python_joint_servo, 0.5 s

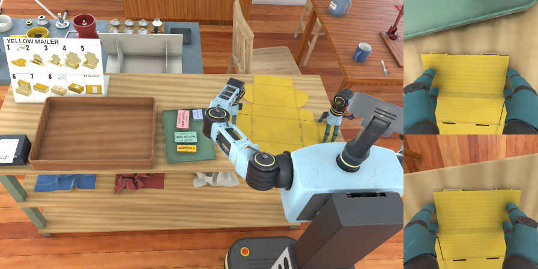R joints 70 43 -88 83 -101 78 49, 510 -229 14, -4 1 -100, -99 14 4, 112, tips 19 -68 130, 19 66 131, -19 66 131, -19 -68 130. L joints 75 30 -93 58 -94 77 21, 573 236 15, -5 1 -100, 99 -14 -5, 112, tips 19 67 131, 19 -66 131, -19 -66 131, -19 68 130. Torso joints 699. Base. Camera -457 513 1275, 60 -9 -79, -6 -100 7
right.servo_j([1.225, 0.752, -1.543, 1.443, -1.765, 1.360, 0.847])
right.gripper.move(0.112)
right.move_thumb(0.019, -0.068, 0.130)
right.move_index(0.019, 0.066, 0.131)
right.move_middle(-0.019, 0.066, 0.131)
right.move_ring(-0.019, -0.068, 0.130)
left.servo_j([1.313, 0.531, -1.628, 1.014, -1.649, 1.337, 0.362])
left.gripper.move(0.112)
left.move_thumb(0.019, 0.067, 0.131)
left.move_index(0.019, -0.066, 0.131)
left.move_middle(-0.019, -0.066, 0.131)
left.move_ring(-0.019, 0.068, 0.130)
torso.move(0.699)
base.move(0.000, 0.000, 0.000)

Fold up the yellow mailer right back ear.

right.servo_j([1.195, 0.907, -1.566, 1.714, -1.806, 1.353, 0.910])
right.move_thumb(0.019, -0.064, 0.132)
right.move_ring(-0.019, -0.064, 0.132)
left.servo_j([1.297, 0.806, -1.661, 1.535, -1.724, 1.320, 0.684])
left.move_thumb(0.019, 0.065, 0.132)
left.move_ring(-0.019, 0.065, 0.131)
